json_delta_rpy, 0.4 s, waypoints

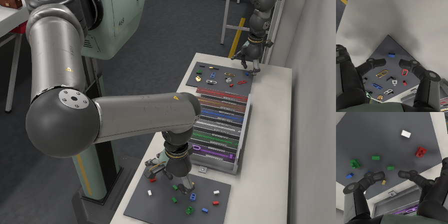R 374 -286 30, -2 2 -100, -86 52 3, 26, tips 0 -24 129, 23 102 129, 0 20 130, -23 102 129. L 504 367 30, -3 3 -100, 60 -80 -4, 26, tips 0 24 129, 23 -99 133, 0 -20 130, -23 -99 132. Base. Camera 511 -760 761, -23 70 -67, 95 31 0

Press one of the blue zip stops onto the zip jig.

{"right": {"position": {"x": 0.1, "y": 0.0, "z": 0.0}, "thumb": {"thumb_x": 0.0, "thumb_y": 0.3, "thumb_z": -0.7}, "index": {"index_x": 0.0, "index_y": 0.2, "index_z": -0.3}, "middle": {"middle_x": 0.0, "middle_y": 1.7, "middle_z": -0.2}, "ring": {"ring_x": 0.0, "ring_y": 0.2, "ring_z": -0.3}}, "left": {"position": {"x": -0.3, "y": 0.7, "z": -1.7}, "rotation": {"roll": 0.0, "pitch": -0.1, "yaw": 0.0}, "grip": 0.21, "thumb": {"thumb_x": 0.0, "thumb_y": -0.3, "thumb_z": -0.4}, "index": {"index_x": 0.0, "index_y": -4.2, "index_z": -4.1}, "middle": {"middle_x": 0.0, "middle_y": -1.8, "middle_z": -0.1}, "ring": {"ring_x": 0.0, "ring_y": -2.0, "ring_z": -2.0}}, "base": {"forward": 0.1, "left": 0.0, "turn_left": 0.0}}
